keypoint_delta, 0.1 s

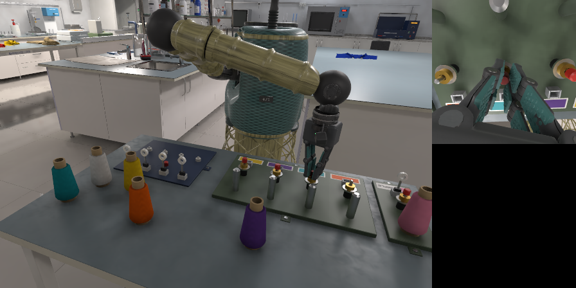R 286 379 647, 0 100 0, -76 0 64, 11. Camera 455, 1 43 90, 100 -3 0

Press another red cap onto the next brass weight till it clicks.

R500498500491500507508500492
